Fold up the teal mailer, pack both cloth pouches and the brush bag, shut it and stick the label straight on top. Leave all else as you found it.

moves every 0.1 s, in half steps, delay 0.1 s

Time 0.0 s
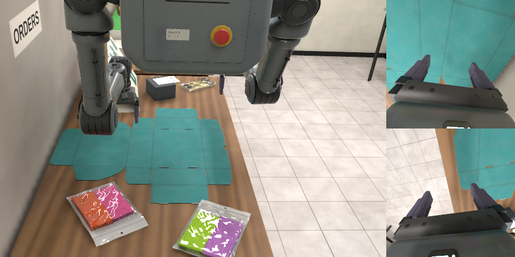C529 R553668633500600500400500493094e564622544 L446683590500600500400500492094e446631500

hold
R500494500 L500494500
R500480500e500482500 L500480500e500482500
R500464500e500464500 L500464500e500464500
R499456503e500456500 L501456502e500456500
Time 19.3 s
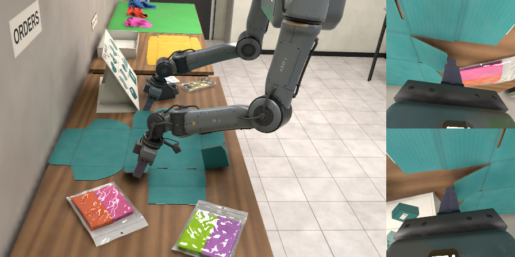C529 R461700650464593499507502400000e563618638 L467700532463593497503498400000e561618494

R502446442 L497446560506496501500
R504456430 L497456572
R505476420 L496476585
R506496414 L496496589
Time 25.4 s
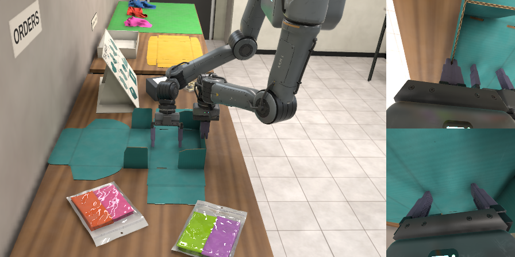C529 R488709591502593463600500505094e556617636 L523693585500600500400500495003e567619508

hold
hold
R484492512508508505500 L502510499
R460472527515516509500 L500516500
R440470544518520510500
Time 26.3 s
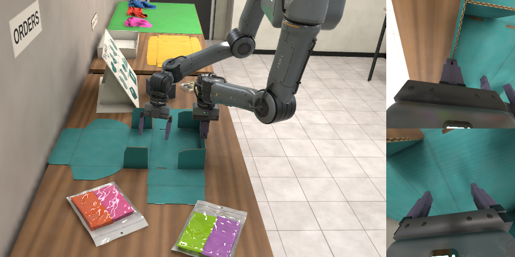C529 R472705603488597478599509489094e554616640 L523693585499600500400499495003e567619509

R433496562518518510500
R449496574518518510500e487492517
R475496578516518511500e506496525
R500498549510512505500e515500521
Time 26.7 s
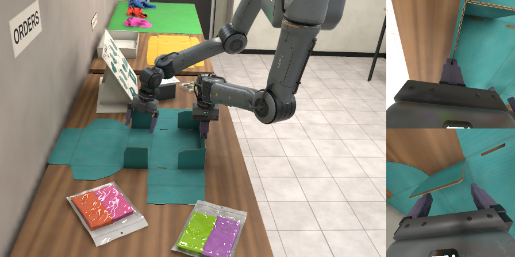C529 R457704618479598493595519477094e547614643 L523693584500600500400500495003e567619509

R514498519504504502500
R523484503
R531468504
R537462503
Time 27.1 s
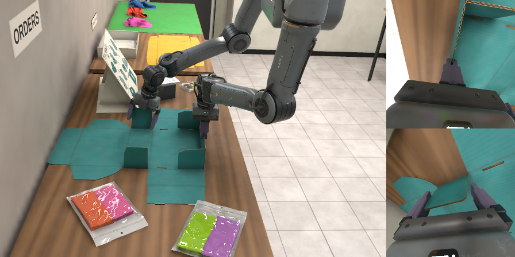C529 R459703624476597499593523473094e552614647 L523693585499600500400499495003e567619509

R542462503
R546462502501500497500
R553466505500498493500
R559470508503488486500
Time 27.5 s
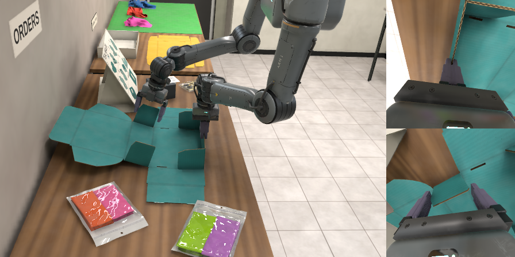C529 R467693625476597499593523473094e562616649 L523693585500600500400500496003e567619509

R564474512506480482500
R565482514506474482500
R568490515505474481500
R568498515503474482500
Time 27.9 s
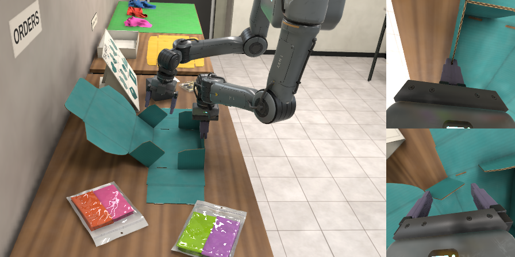C529 R479686627485599499598514486094e569617646 L523693585500600500400500496003e567619509

R564504512503476482500
R557510509502484485500
R551516504501492486500
R544520503
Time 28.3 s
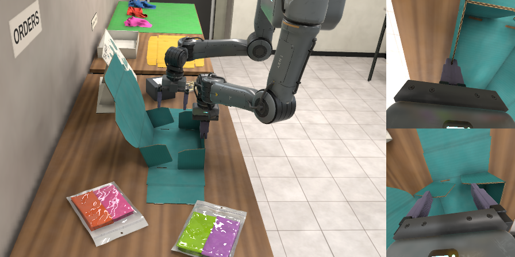C529 R490686629495600500600505502094e574619639 L523693585500600500400500496003e567619509

R535522500500498496500
R525520503
R514514501
hold
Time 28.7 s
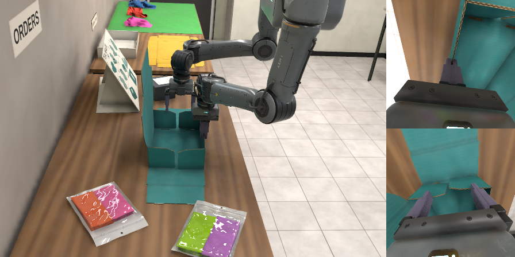C529 R499689630499600500600501505094e579618640 L523693585500600500400500496003e567619509

hold
R506512499501500497482 L502512499500498500527
R503514498 L502510499
R501514497 L503506501
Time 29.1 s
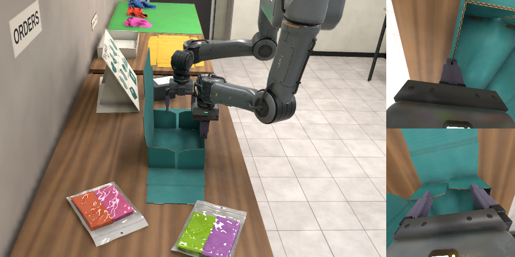C529 R499689630499600501600501505093e579618640 L523693585500600500400500496003e567619509

R499516498 L503496501500496500500
L500466500508488505500
R495512496 L500446496515478512500
L496444486516472514500
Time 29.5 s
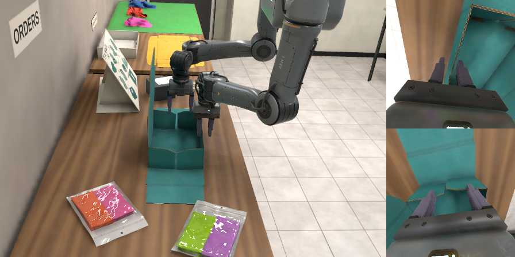C529 R499689630502600501600498504076e577619639 L523690585498600502400499492030e568619507

R495512496498500504500 L492452475513468511500
L487472452510468508500
L480490430506466506500
L477500420505466504500
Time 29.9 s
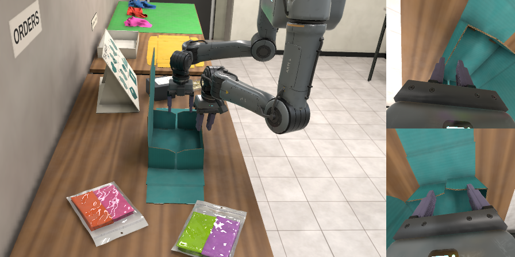C529 R499690630502600500600498504076e577619638 L521680577487599511406492466030e573619495

L477502420505466504500
L478500418502464503500
L477500416502464503500
L478502418505466504500
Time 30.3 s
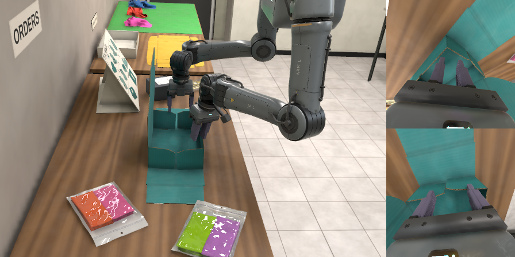C529 R499690630502600501600498504076e577619638 L516680559482598510420491441030e579617483

L479504419505466504470e531484462
L479512419503466505500e525484461
L478518422504466507500e526484465
L482524424507466507500
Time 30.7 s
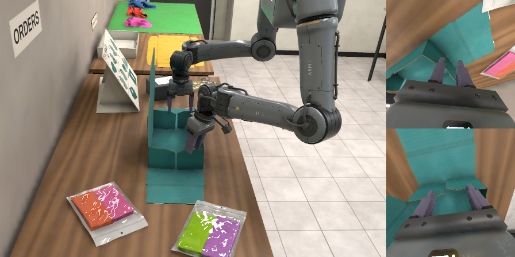C529 R499690630502600501600498504076e577618638 L512681544477597508435491424030e587614475

L482528424508466509500
L482530424505466509500
L482528424505466509500
L482528424507468507500
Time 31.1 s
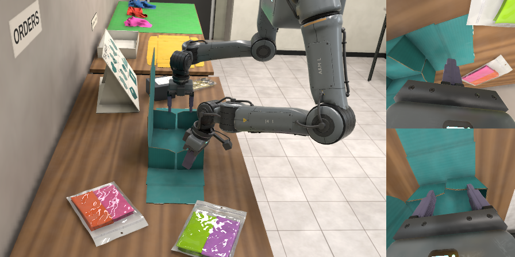C529 R499690630502600501600498504076e577619638 L507688525469595506461493408000e593610470

L483528426507468507500
L482530429507466507500
L483536433507466507500
L486550447505468509500
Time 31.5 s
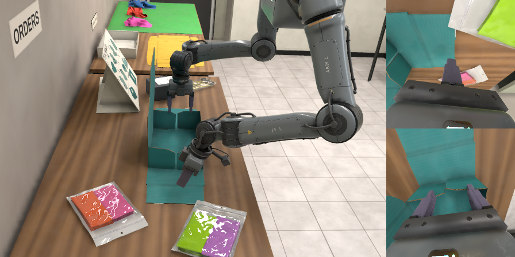C529 R499690630502600501600498504076e577619638 L503695509462593502486497401000e598609470

L491560463505472509500
L495556480503482505500
L496546493501492502500
L499532498
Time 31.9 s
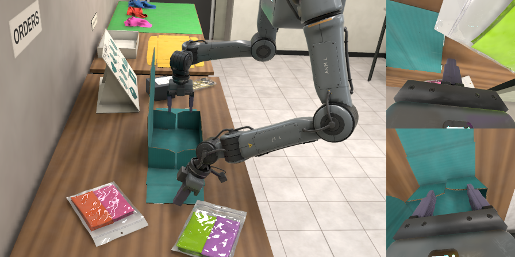C529 R499690630502600501600498504076e577619638 L502706503458591499503500400000e598611475

L502520499
L499508498
L499506498500500500500
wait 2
L494504513
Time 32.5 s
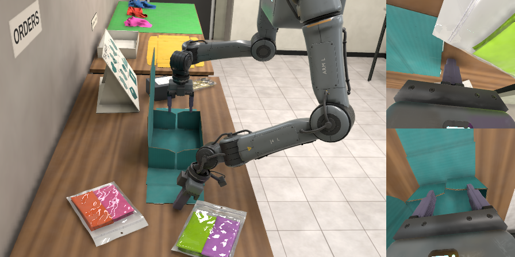C529 R499690630502600501600498504076e577618639 L501710503458591498504500400000e596612476

L491502527
L491500531
L494498520
L496490509
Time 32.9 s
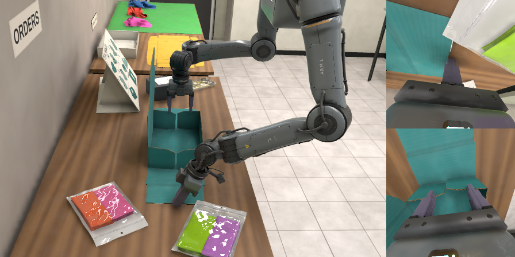C529 R499689631502600501600498505075e577619638 L501710506458591498504500400000e595613478

L498478508
L499466510
L500462512503502501500
L501462516512502500500
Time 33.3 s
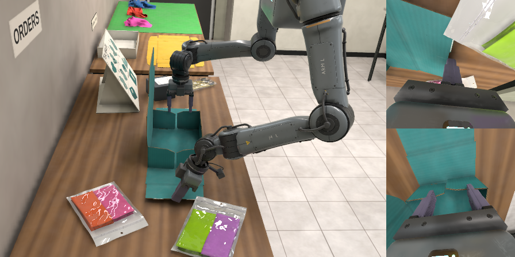C529 R499689630501600501600499505075e577618639 L500706507458591498504499400000e596612478

L500462519522500501540e521490492
L499462524527500502540e521492496
L498466527532502502540
L499474529537502503540
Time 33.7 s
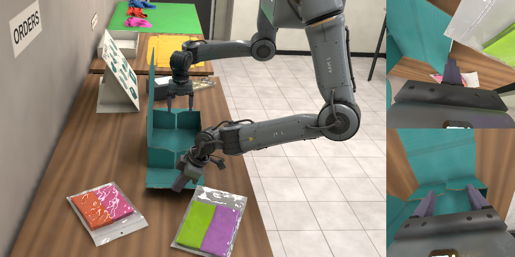C529 R499689630501600501600499505075e577618639 L500697510457590511504514401000e600611476

L500484531537500503540
L501508537536500501540
L502532541535502500540
L499544533533502501500
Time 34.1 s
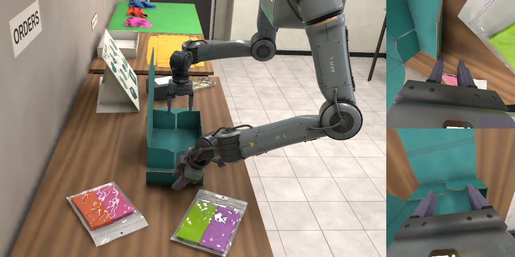C529 R499689630501600501600499504075e577618639 L500696517456583535504540408042e601611478

L498542532530500503500
L506528541526500500500
L500490547522500501500
L497460549514500501500
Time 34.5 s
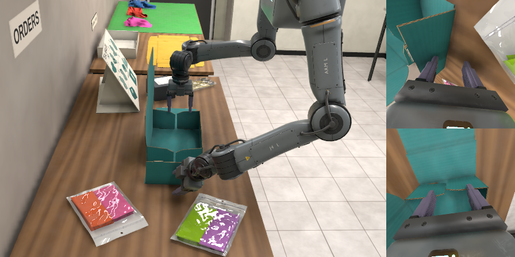C529 R498689630501600500600499504075e577618639 L500701524456573552503559420059e596613480

L496450566510500501500
L494454579
L496466585
L495480588498500501500
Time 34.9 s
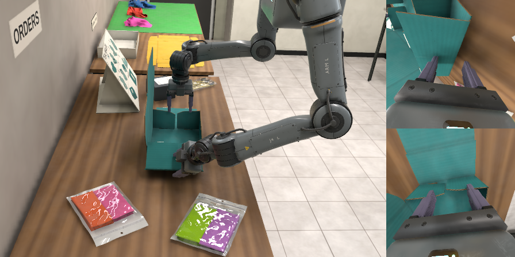C529 R499689630501600500600499504075e577619638 L499693536456569557503564424059e598614485

L496492582493500500500
L497494563480500498500
L498490546468500498500
L499492536464500499500
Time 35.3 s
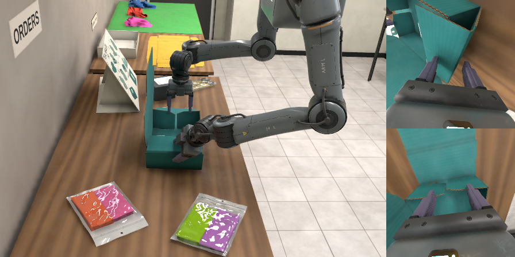C529 R498689630501600500600499504075e577618639 L498689554456575550503557418060e599615494

L499494533462500500500
L500500531461500498500
L501506525463500497500
L501518516463500497500
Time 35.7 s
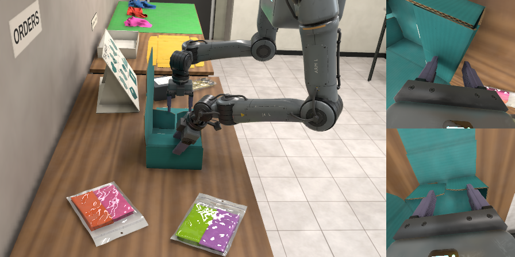C529 R498689630501600500600499504075e577618639 L498688562457586528503532405060e597616500

L501528506463500497500
L503538501466500490500
L502548496471502480500
L499552491481502469500
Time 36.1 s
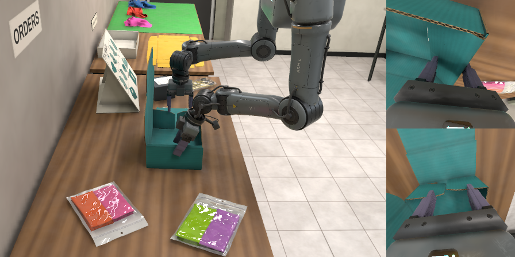C529 R498689630501600500600499504075e577618639 L498695563462592505504507400060e584619503

L499552484491500466460
L501546478497500464460
L504536476500500465460
L503520477501500471460
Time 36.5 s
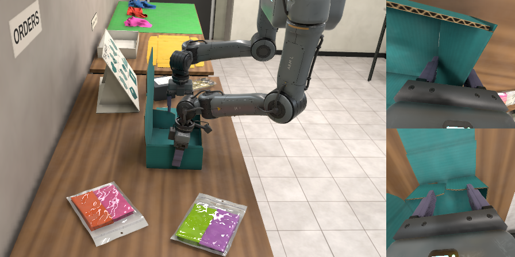C529 R498689630501600500600499504075e577618639 L498705560487599500504500400050e575619512

L501508478501500478465
R500512496 L501504478
L501500486498500497500
hold
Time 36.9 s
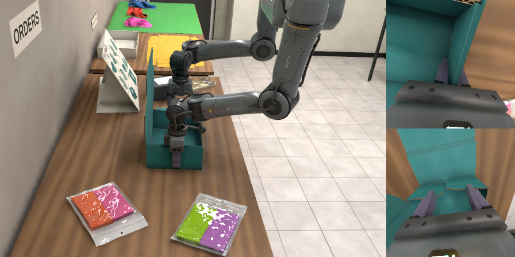C529 R498689631501600500600499504075e577618639 L499707558500600501503501400015e571618517

hold
hold
hold
L499514494499500503507
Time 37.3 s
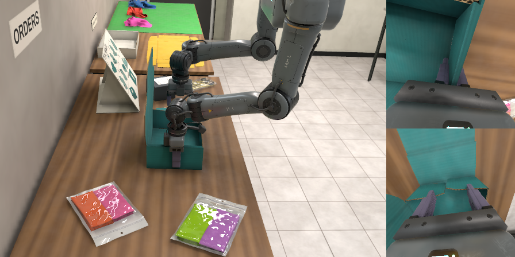C529 R498689631501600501600499504075e577618639 L499707558501600500503500400014e571618517

L498526497
L498534497
L501536497500498500507
L501534497
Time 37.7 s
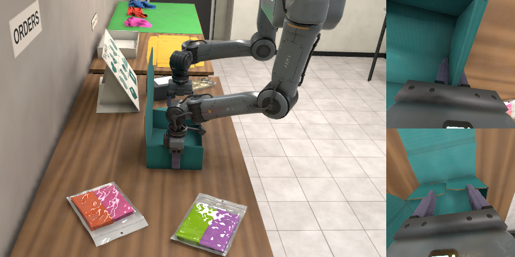C529 R498689630501600501600499505075e577618639 L498709558500600500503500400014e570618517

hold
R501500502500500500500 L501500502500500500500
hold
hold
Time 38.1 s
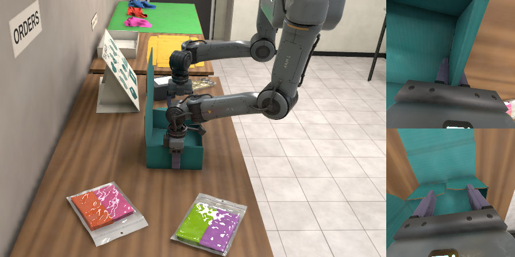C529 R498689630502600501600498505075e576619638 L498709558500600500503500400014e570618517

hold
hold
L500506500
L500514500
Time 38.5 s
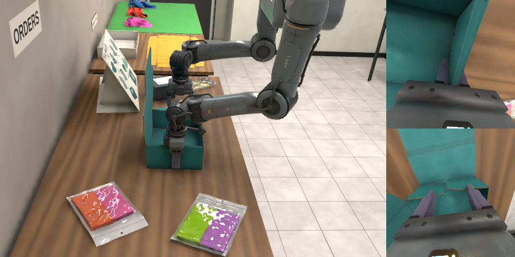C529 R498689630501600501600499505076e577619638 L498708558500600500503500400014e570618517

L502522499
R499504498 L502528499
L502532499
hold
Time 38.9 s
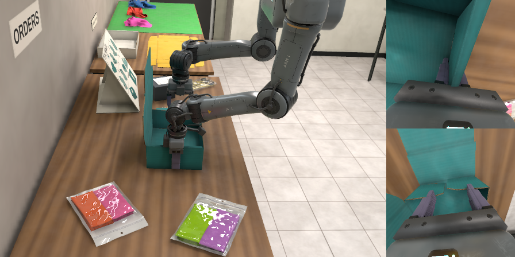C529 R498689630501600501600499505076e577618639 L498709558500600500503500400014e570618518

L501532497
hold
L501532497500498500536
hold
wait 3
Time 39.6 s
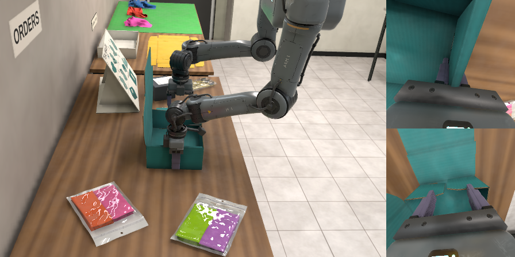C529 R498689630501600501600499505075e577618639 L498709558500600500504500400014e570618518

L501530497500500500500
hold
hold
hold
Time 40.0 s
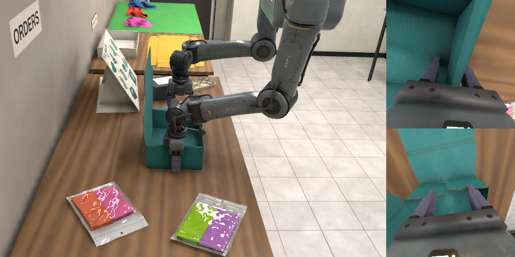C529 R498689630501600501600499505075e577619638 L498709558500600501504501400050e570618518

hold
L503530486483500499500
L504530476471500499500
L503530475468500498500
L503530475468500498500
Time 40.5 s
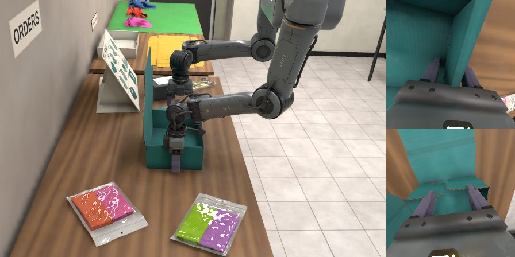C529 R498689630501600501600499505075e577619638 L498709555500599490504490401050e567618517

L502530480478500499500
hold
hold
L504530491
L504522495499498498500
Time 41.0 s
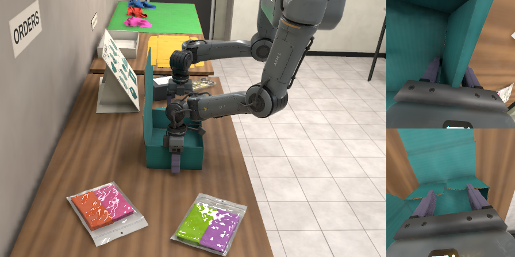C529 R498689630501600501600499505075e577618639 L498709554500598482503482402050e562617516

L504510502507498500500
L504498510514500501500
L503490512519500500500
L501490509513498502500
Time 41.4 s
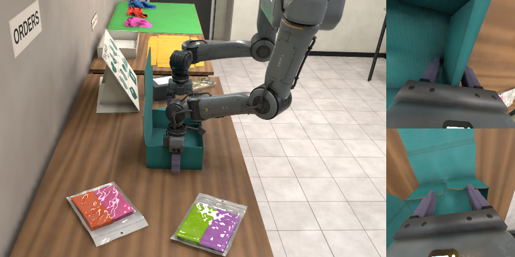C529 R498689631501600501600499505075e577619638 L498709555500599489503489401050e566618516

hold
hold
L499500498
R500498500 L500500500500500500460
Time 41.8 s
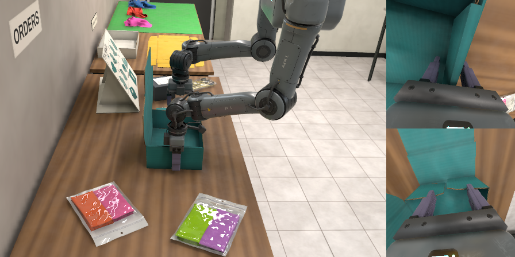C529 R498689631501600501600499505075e577619639 L498707556500600495504495400050e569618516

R497468511497508502500 L499504503506500499460
R497442530496516505460e507504393 L500506504512500500460
R504460545494524506460e510498414 L501504502507500500463
R510488555493532504460e507496465
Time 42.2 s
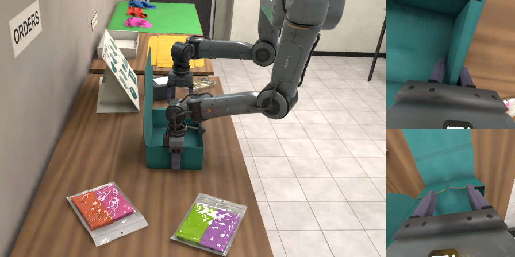C529 R498681635498600498600501496075e577619626 L498708557500600500504500400023e570618517

R504498563494536506500e502498492
R500500561494534509500
R502500557492534510500
R503500555493532507460 L500502500500500500494
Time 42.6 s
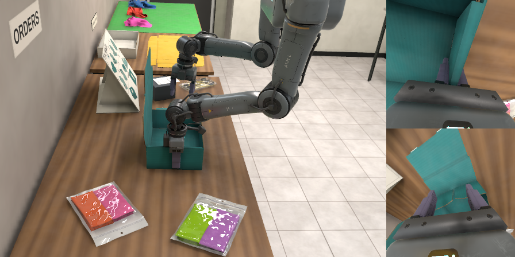C529 R499680648492600494595506471064e578619621 L498708557500600500504500400014e571618518

R502500534496520505460
R500500512498506501460
R501502502500500500472
hold
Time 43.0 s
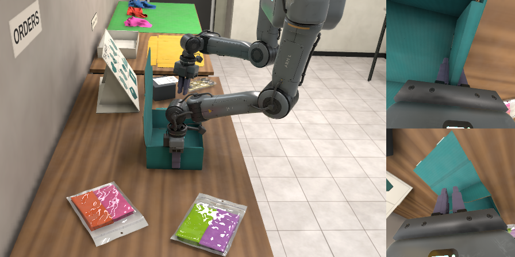C529 R500680654489599492591507459007e575619618 L498708557500600500504500400013e571618518

R501500502502500499500
hold
hold
hold
B504500498
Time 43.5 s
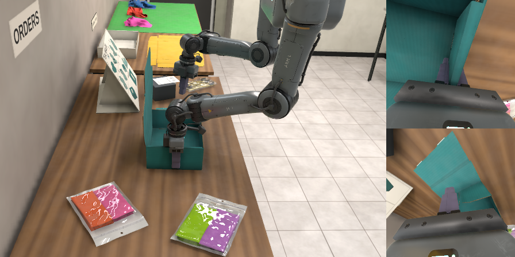C529 R500680654489599492591507459000e576619619 L498708557500600500504500400013e571618518

B516499492
L496502500 B531497483
B544496476
B550495473
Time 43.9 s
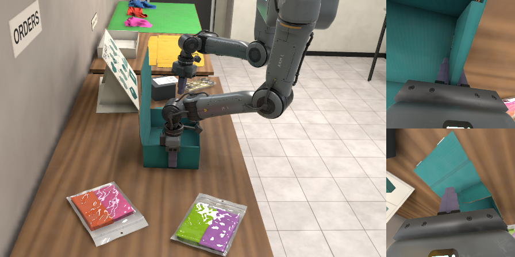C529 R496681657489599493590507457000e571619620 L493708559500600500501500400013e563618518

B547496475
B537497480
B522498488
R508502498
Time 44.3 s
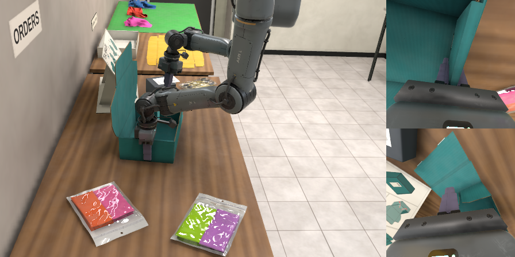C529 R482680665488599494586507450000e554619622 L470708569500600500493500400013e539618522

hold
hold
hold
hold
